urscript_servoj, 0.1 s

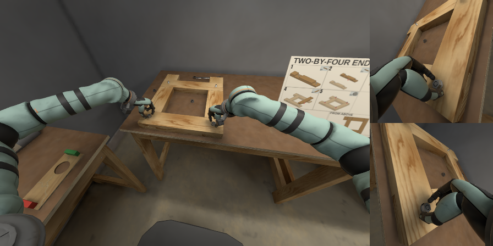R joints 78 41 -59 98 80 -79 57, 560 -22 54, 0 -1 -100, 80 60 -1, 15, tips 12 20 104, 13 58 105, 5 36 62. L joints 65 79 -55 100 103 -57 16, 562 287 54, 0 0 -100, -82 57 0, 15, tips 13 -20 105, 13 -58 105, 5 -37 62. Torso joints 202. Base. Camera 170 18 462, 66 15 -74, 19 -98 -3
servoj([1.3543, 0.7195, -1.0216, 1.7074, 1.3924, -1.3778, 0.9976]) # right
rq_move(209) # right
set_thumb([0.012, 0.020, 0.104]) # right
set_index([0.013, 0.058, 0.105]) # right
set_middle([0.005, 0.036, 0.062]) # right
servoj([1.1288, 1.3736, -0.9672, 1.7430, 1.7957, -0.9910, 0.2813]) # left
rq_move(209) # left
set_thumb([0.013, -0.020, 0.105]) # left
set_index([0.013, -0.058, 0.105]) # left
set_middle([0.005, -0.037, 0.062]) # left
set_torso([0.202])
set_base([0.000, 0.000, 0.0000])

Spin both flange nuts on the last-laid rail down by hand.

servoj([1.3299, 0.7128, -0.9541, 1.5693, 1.6897, -1.2741, 0.3261]) # right
rq_move(208) # right
set_thumb([0.012, 0.019, 0.105]) # right
set_middle([0.006, 0.036, 0.062]) # right
servoj([1.1786, 1.3849, -1.0402, 1.8759, 1.4368, -1.0880, 1.0125]) # left
set_index([0.014, -0.057, 0.105]) # left
set_base([0.000, 0.000, 0.0001])
